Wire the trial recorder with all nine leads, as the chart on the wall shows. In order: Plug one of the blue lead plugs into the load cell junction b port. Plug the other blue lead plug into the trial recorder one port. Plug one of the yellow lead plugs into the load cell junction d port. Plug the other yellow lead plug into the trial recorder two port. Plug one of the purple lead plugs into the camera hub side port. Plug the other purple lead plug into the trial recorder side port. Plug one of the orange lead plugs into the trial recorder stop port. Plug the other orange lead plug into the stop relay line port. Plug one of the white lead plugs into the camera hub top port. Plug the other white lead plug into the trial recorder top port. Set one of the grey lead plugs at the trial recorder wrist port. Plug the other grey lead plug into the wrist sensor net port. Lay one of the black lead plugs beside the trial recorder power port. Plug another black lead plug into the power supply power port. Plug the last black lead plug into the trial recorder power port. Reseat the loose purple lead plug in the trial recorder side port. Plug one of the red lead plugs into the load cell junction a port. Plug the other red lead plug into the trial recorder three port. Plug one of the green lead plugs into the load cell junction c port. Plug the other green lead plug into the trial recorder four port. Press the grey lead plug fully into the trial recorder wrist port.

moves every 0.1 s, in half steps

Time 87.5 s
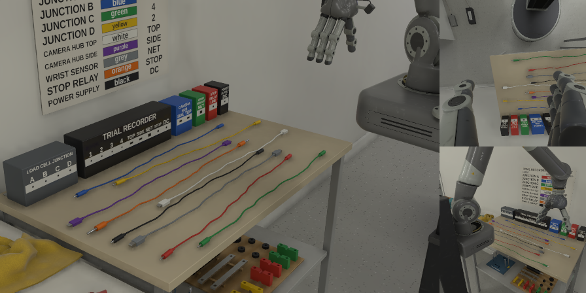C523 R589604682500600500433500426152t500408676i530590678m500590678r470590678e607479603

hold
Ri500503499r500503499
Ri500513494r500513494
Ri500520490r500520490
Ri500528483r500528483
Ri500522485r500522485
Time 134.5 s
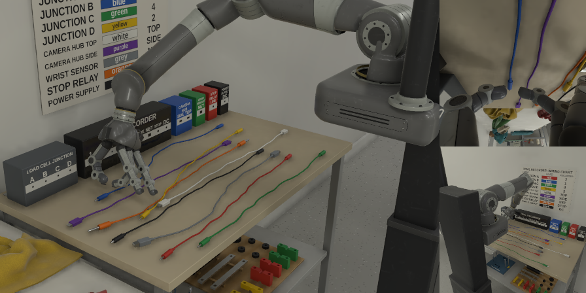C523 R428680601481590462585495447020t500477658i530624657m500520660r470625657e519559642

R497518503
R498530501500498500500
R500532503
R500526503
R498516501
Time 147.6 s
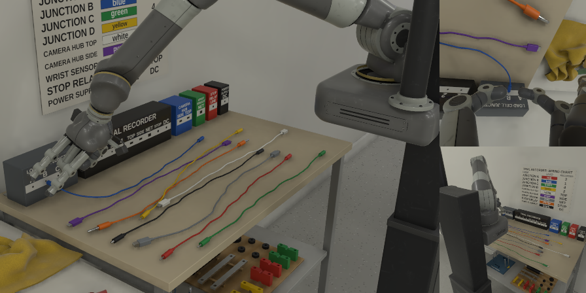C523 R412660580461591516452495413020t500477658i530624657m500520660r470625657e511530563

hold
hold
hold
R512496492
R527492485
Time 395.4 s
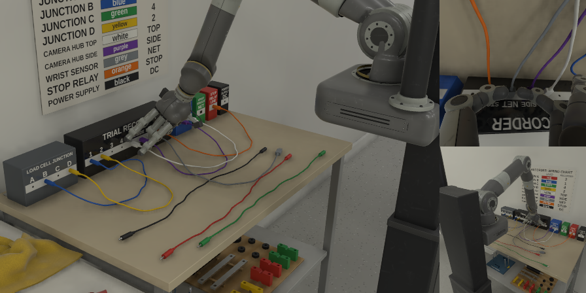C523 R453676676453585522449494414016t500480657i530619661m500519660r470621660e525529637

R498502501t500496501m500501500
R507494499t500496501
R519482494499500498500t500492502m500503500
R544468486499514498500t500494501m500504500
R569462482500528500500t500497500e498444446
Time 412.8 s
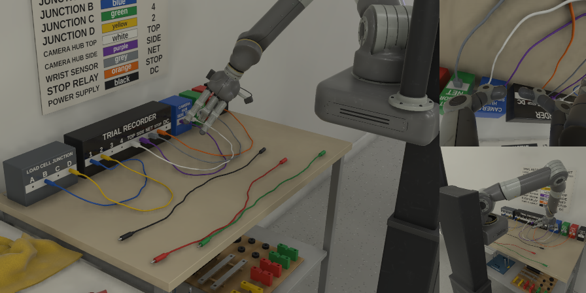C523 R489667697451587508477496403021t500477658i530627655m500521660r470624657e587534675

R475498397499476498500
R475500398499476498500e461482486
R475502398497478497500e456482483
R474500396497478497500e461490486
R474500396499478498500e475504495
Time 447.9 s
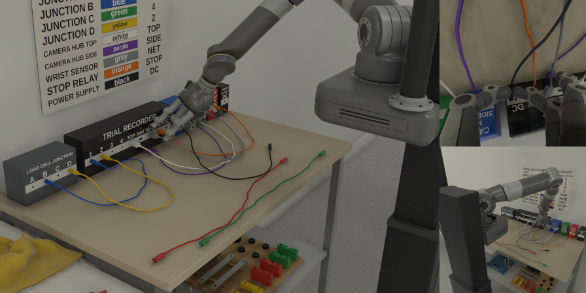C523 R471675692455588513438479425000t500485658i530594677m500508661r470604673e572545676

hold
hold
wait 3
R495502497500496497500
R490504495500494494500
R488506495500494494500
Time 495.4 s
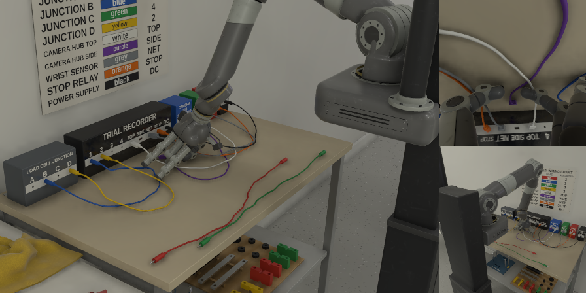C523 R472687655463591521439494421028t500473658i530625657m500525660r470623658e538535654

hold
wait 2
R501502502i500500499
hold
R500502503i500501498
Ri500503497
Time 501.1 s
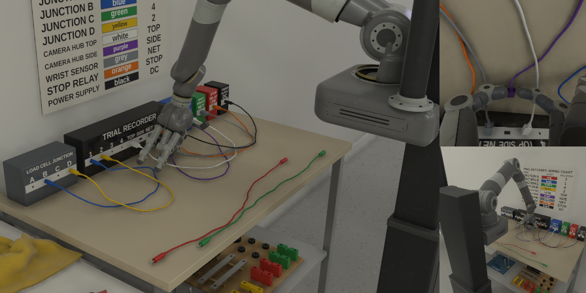C523 R463685661479598501460492408016t500478658i530625657m500518660r470623658e513534619

Rt500503500m500495500
Rt500504500m500495500
Rt500504500m500495500
Rt500500499m500499499
Rt500504497i500498502m500493496r500499500
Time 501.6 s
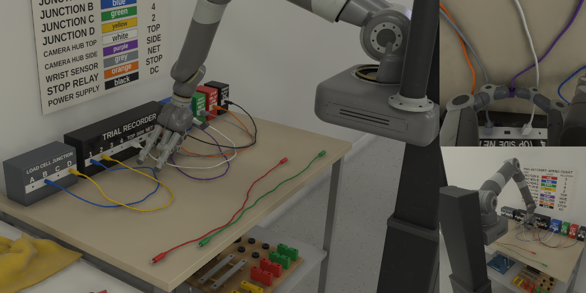C523 R463685661479598501460492408009t500481659i530625657m500513661r470623658e513534619

Rt500508496i500494505m500487493r500496503
Rt500510494i500492506m500484491r500493506
R500496500i500492506r500493505
R500492500t500510494i500492506r500495504
R500488500501500504500i500492505r500495503
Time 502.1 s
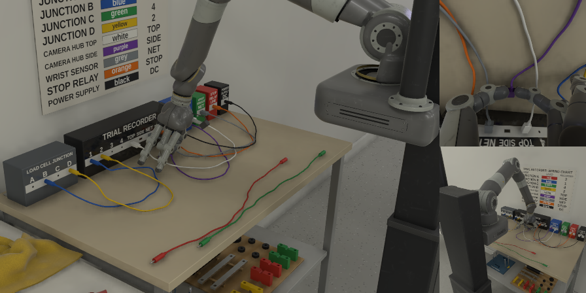C523 R463683660478598501461492408009t500481659i530614666m500513661r470612667e513533619

R502486499502500509500i500492505r500493504
R504482499504502510500i500492505r500495503
R504478499505502509500i500492505r500493504
R503476497504500507500i500492505r500493504
R503480497502500506500i500491504
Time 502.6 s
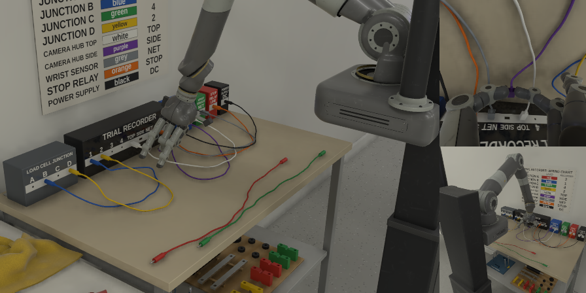C523 R464678660470595505460492409009t500481659i530601673m500513661r470602673e520526625

R502488499501500504500i500493503r500495502
hold
Ri500498501r500497501
Rr500496501
hold
hold
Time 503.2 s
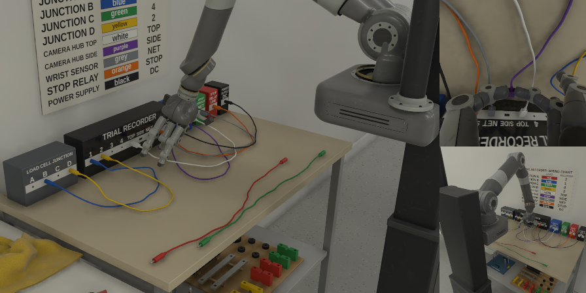C523 R464677660469595505460492409009t500481659i530595676m500513661r470595676e522524627

R502488499
R502478499501502502500
R499476498502506506500
R499478498504508507500
R503484497505508506500
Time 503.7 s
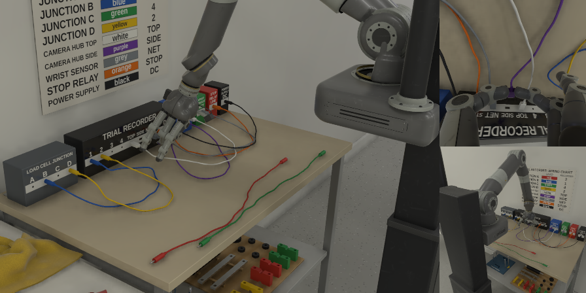C523 R464672660466594508457492410009t500481659i530595676m500513661r470594676e526520629

R503486492505508506500
R500480494504508507500
R484490506506510510500
R468510515510514515500e555558598
R456522520510516515500e531572576
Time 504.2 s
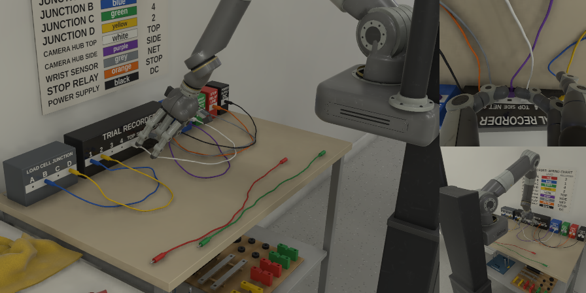C523 R461671660460590518449494414009t500481659i530595676m500513661r470594676e540524650

R456524522506510510500e503558537
R463524519502504506500e485540510
R473518515e484524500
R482512510e489516499
R492506507
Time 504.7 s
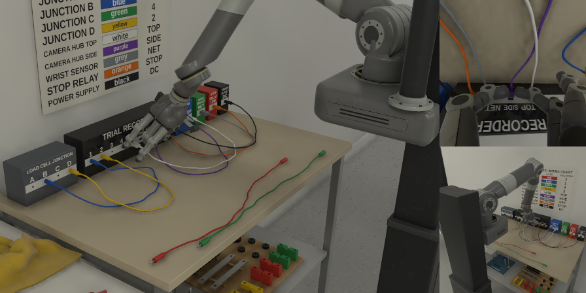C523 R452675665457587522445494417009t500481659i530595676m500513661r470594676e538534654

hold
hold
hold
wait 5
R494498502
R488498505
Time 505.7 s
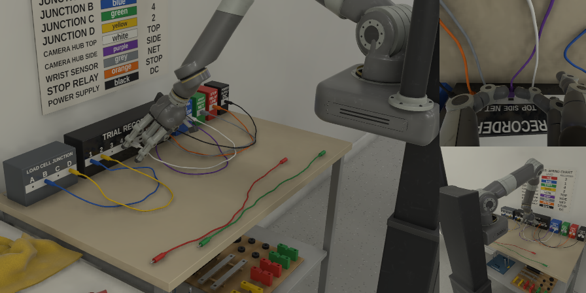C523 R451676665456587522445494417009t500481659i530595676m500513661r470594676e538535654

R488498505
R493500504
hold
hold
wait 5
R498500501
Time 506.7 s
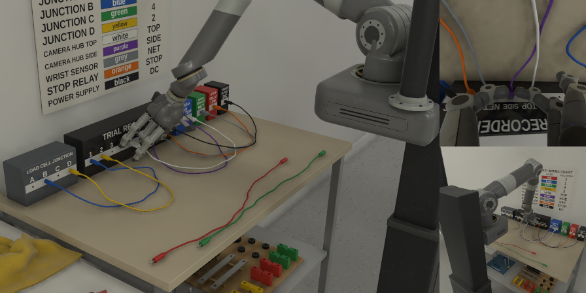C523 R449676666456587522445494417009t500481659i530595676m500513661r470594676e537535653

R497500503
R497500503
R495500504
R495500504
R495500504
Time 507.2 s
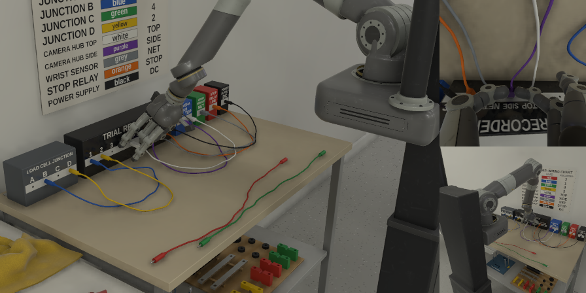C523 R449676667457587522445494417009t500481659i530595676m500513661r470594676e536535653

hold
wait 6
R494500505500496500500t500515491i500501500m500478486r500502500
R491498508500492500500t500517490m500475483r500501500
R487498509500492500500m500474483
R485498510500494500500i500499500
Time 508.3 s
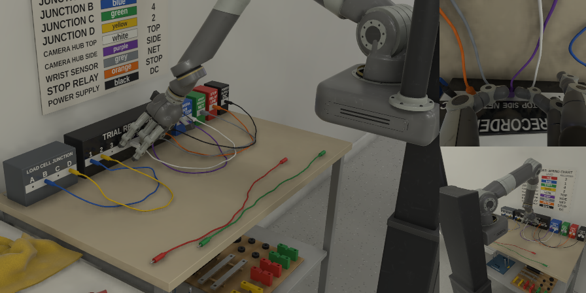C523 R448676667456588520448494415009t500481659i530596676m500513660r470595676e536535652

R482498510
R479498513
R479500513
R481502511
R481502511
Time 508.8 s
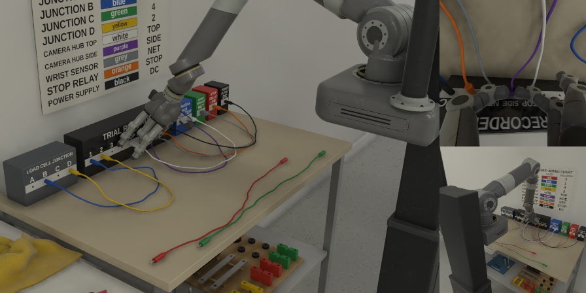C523 R447675668456588520450494414009t500481658i530595676m500514661r470595676e534534650

hold
hold
R493504504
R500504497
R503504497
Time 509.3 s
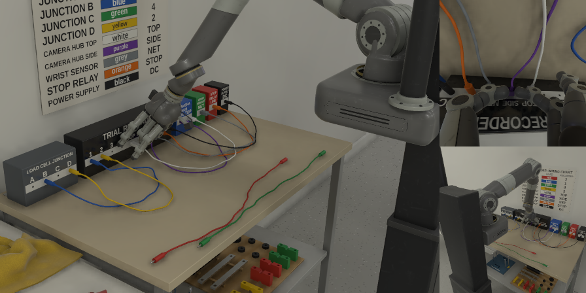C523 R447675668456587520450494414009t500481659i530595676m500513661r470595676e535534652

R503504497
hold
hold
hold
hold
hold
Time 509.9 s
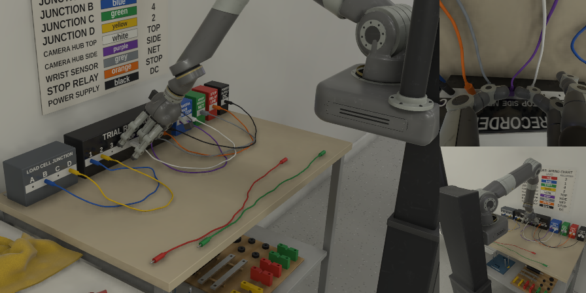C523 R447675668456587520450494414009t500481659i530595676m500513661r470595676e535534652

R499504498
R496504501t500513492m500479487
Rt500505498m500492496
Rt500499500m500501500
R498504501t500498500m500502500
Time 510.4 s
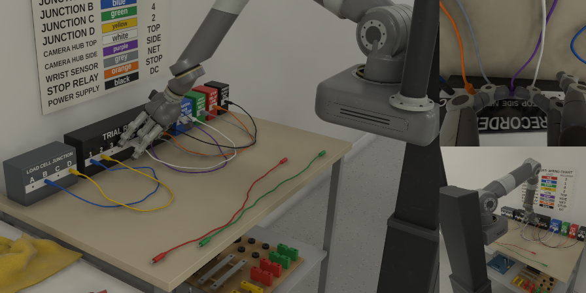C523 R447675668456587520450494414009t500481659i530595676m500513661r470595676e535534651

Rt500496500m500504500
Rt500494500m500505500
R498504501t500493500i500514493m500506499r500512494
Ri500517491m500504499r500519490
R501502502i500520488r500521488
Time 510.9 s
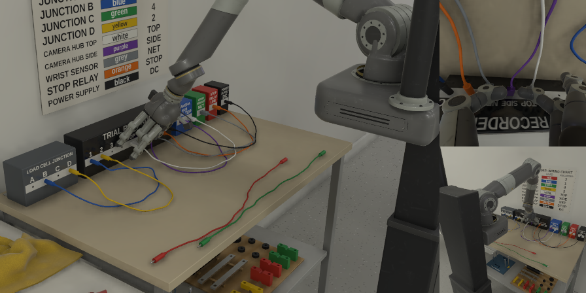C523 R447675668456587520450494414020t500477657i530606671m500520660r470605671e535534651

R507494499i500516489r500518487
R516482491t500497502i500513490r500511491
R524470466500490500500t500500501
R529464438500480500500t500503500i500504496r500503497
R529472417499472498500i500502498r500505496
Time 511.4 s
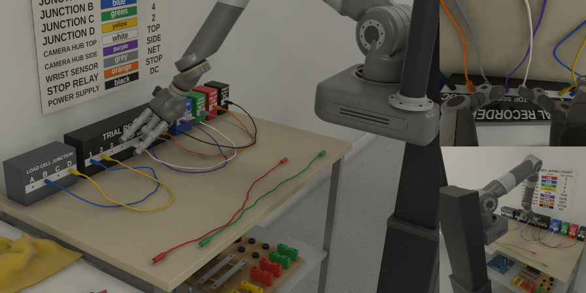C523 R452669661454587517456495410023t500475658i530623658m500521660r470619662e540528652

R523482404499466498500r500503497
R520492401499464498500
R520496398499466498500r500505496
R520496398499466498500r500503497
R517498398499466498500
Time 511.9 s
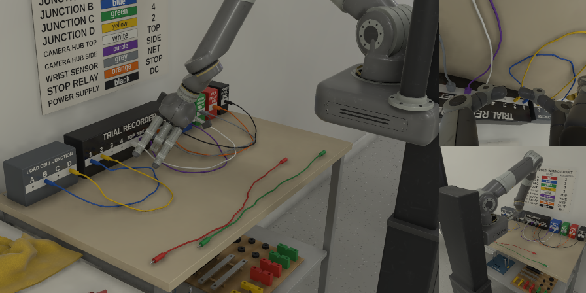C523 R457667636452588503484495401020t500477658i530624657m500521660r470619662e542524652

R516500396499466498500r500505496
R516502396499466498500r500503497
R516502399499468498500
R516502399500468497500r500505496
R516504399500468497500r500503497e465494459
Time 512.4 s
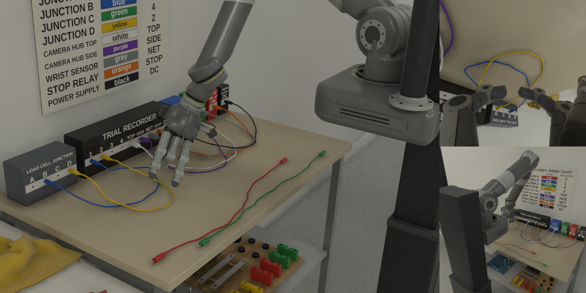C523 R462667605456589487519495402020t500477658i530624657m500521660r470617663e537523646

R515504398499468498500e463496458
R515506398499468498500r500505496e463500458
R515506398500468497500r500504497e461502455
R515508398500468497500e461502449
R513508399500466500500r500505496e460502445
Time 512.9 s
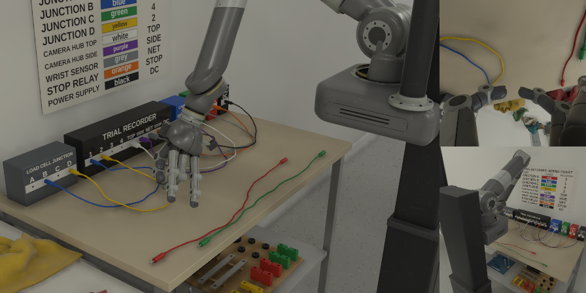C523 R467669576463590475547494412020t500477658i530624657m500521660r470621661e526523633

R514510400500466500500r500504496e460502439
R514510400502468499500e460504432
R513512399502468499500r500503497e461504425
R513514399500466497500r500505496
R513518404500466497500
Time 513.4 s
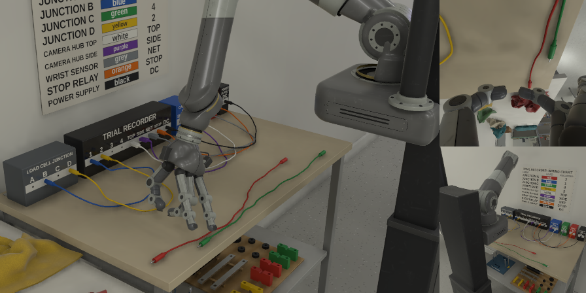C523 R470672551472590466570495429020t500477658i530624657m500521660r470621660e516524613

R510520414502470499500r500503497
R509520440500480500500
R505518464500492500500
R504512486
R502504496
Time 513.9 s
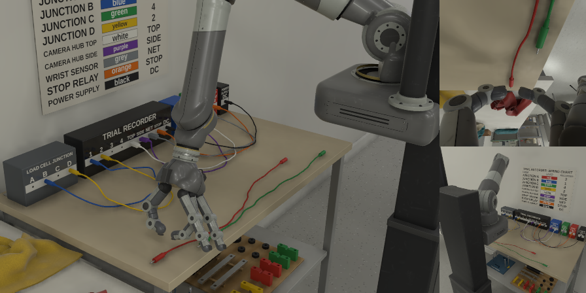C523 R473677533480591462583495444020t500477658i530624657m500521660r470625657e511528601

hold
hold
hold
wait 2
R497512497500498500500
R496528493
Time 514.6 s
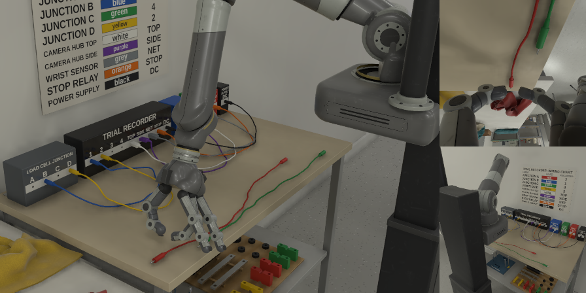C523 R473678533480590462583495444020t500477658i530624657m500521660r470625657e510529601

R495540491
R495544494501498502500
R497536497
R500522500
R501510502
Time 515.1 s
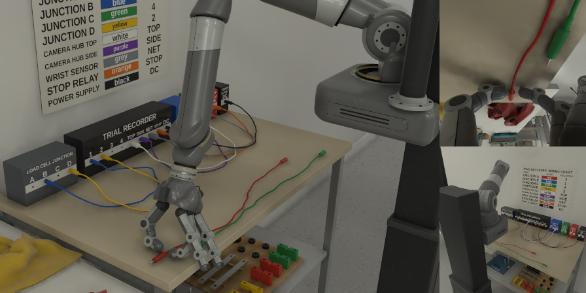C523 R472688532480591462584495445020t500477657i530624657m500521660r470625657e506539601

R503504500
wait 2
Rt500500502
hold
Rt500499502
hold
Rt500503501m500495500
Rt500504501
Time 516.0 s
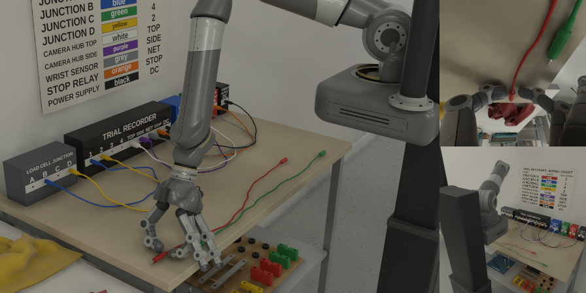C523 R472688532480591463583496445016t500479657i530624657m500519660r470625657e506539601

Rm500495500
Rt500503501m500495500
Rt500503501m500495500
Rm500495500
Rt500503500m500495499
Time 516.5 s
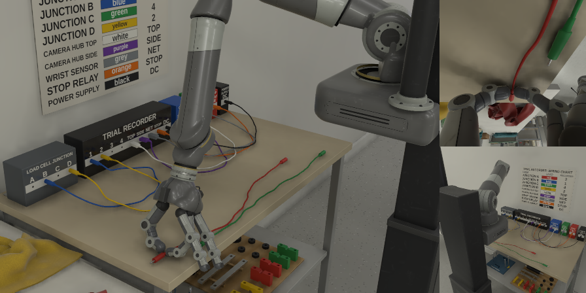C523 R472688532480591463583496445004t500483658i530624657m500511660r470625657e506539601

Rt500504500m500495499
Rm500496500
Rt500500501m500500501
Rt500500499i500499501m500497498r500499501
Rt500502498i500494505m500494496r500493506
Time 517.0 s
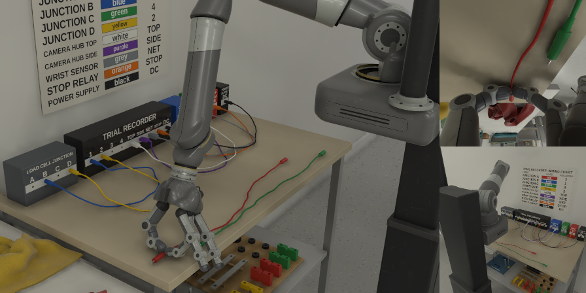C523 R472688532480591463583496445001t500485657i530624657m500509660r470624657e506539601

Ri500493506m500493495
R503498500t500503499i500492506m500493496r500492506
R503494500i500492506r500492506
R500490500i500492506m500494497r500492506
R500488500t500502499i500492505m500496498r500492505
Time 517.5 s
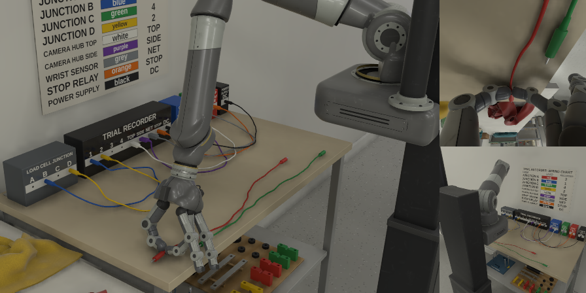C523 R472686531480591462583495445000t500484657i530612667m500508660r470612667e507538601

R500482500i500492505m500497499r500492505
R500476500i500495503r500495503
R500476500i500499501r500499500
R500478500i500502499r500502499
hold
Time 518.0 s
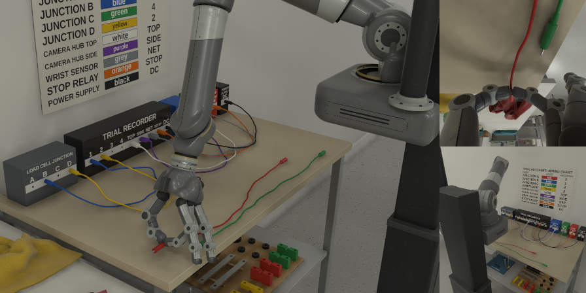C523 R472681532480591462583495445000t500484657i530607670m500508660r470607670e508532600

R500496500
hold
hold
Ri500502499r500501499
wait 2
R497488503500504500500t500504499i500498501m500494497r500499501
R490476506500510500500t500504498i500495503m500494496r500493504
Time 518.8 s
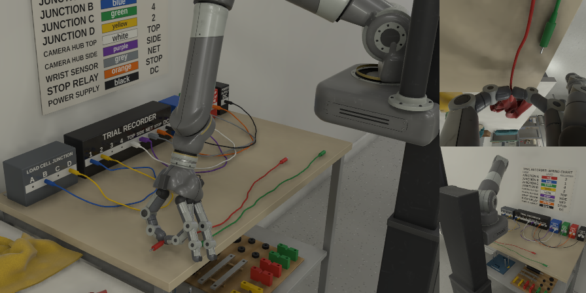C523 R471679532480591463582495443000t500485658i530609669m500508660r470609669e509531599

R476470515500524500500i500493504m500493496r500492505
R461472523502538499500t500505498i500492505m500492496r500492505
R450476530500548497500t500506497i500493504m500491495r500492504
R442478531502552499500t500507497i500494503m500489494
R438484535502552499500t500508496m500488493
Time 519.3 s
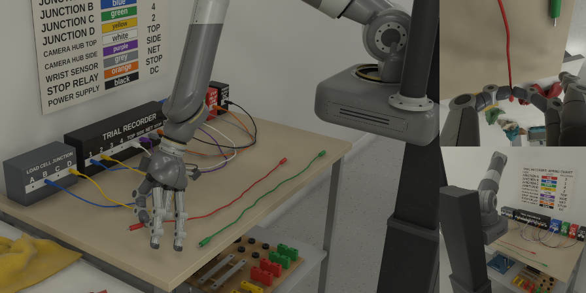C523 R459672539468591474553495415000t500485658i530599675m500508661r470597675e512524598

R435488538503552497500t500509495i500497501m500486491r500498501e502486453
R432492540503552497500t500510494i500497501m500485490e501488441
R431492539502552499500r500498501e500494442
R428494542502552499500
R424496544502552499500
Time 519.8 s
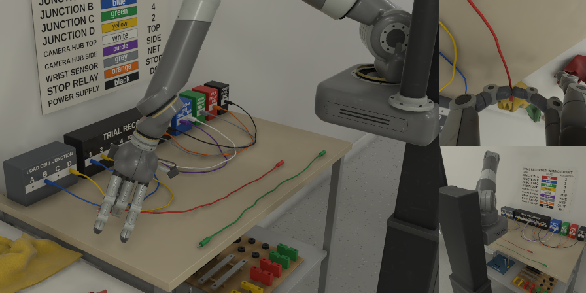C523 R439670551462592493506495400000t500485658i530595676m500508661r470595676e511523585

R424500547502552499500
R423500548502552499500
R418502549502552499500
R416506549502550499500
R414510550500546500500
